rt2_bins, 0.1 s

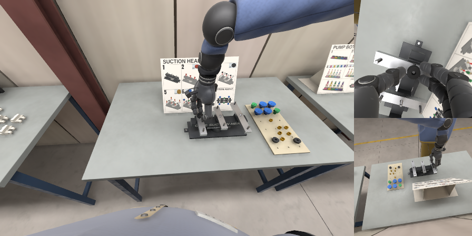R 555 -34 129, 0 0 -100, 88 47 0, 28, tips 0 -27 177, 15 23 178, -15 24 178. Base. Camera 133 8 575, 65 10 -76, 16 -99 0

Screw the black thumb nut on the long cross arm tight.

0 128 128 128 128 127 144 205 128 128 128 128 129 128 128 128 128 128 128 128
